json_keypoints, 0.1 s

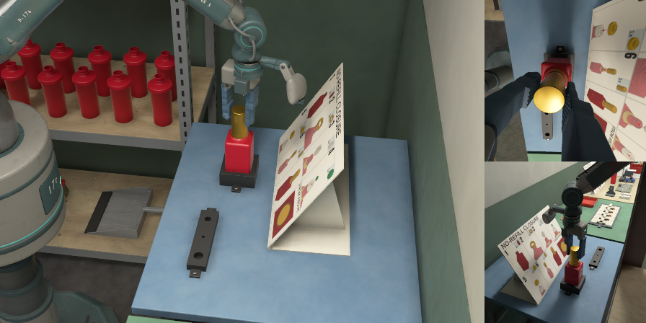R 638 119 990, 0 0 -100, 93 -38 0, 39. Base. Camera 634 -1204 1955, 0 77 -64, 100 1 0
{"arm": {"points": [638.2, 119.8, 1109.5, 610.3, 130.5, 989.6, 665.2, 108.2, 989.5]}, "base": [0.0, 0.0, 0.000]}

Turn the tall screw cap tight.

{"arm": {"points": [637.6, 118.4, 1109.1, 614.3, 129.2, 989.1, 659.6, 106.5, 989.0]}, "base": [-0.2, 0.0, 0.000]}
